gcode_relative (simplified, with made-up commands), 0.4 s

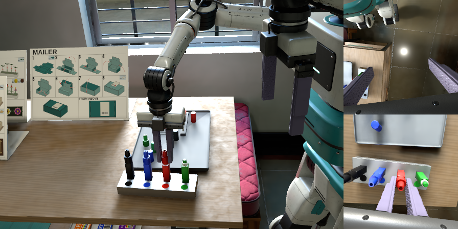R 519 -101 897, 0 0 -100, -94 35 0, 21. L 310 208 1200, 0 0 -100, 0 100 0, 128. Base. Camera 599 831 1591, -10 -86 -51, -99 16 -7

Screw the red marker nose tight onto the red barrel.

T1 G91 G1 X0.1 Y-0.1 Z-0.4 A0.2 B0.0 C3.0 S36.2
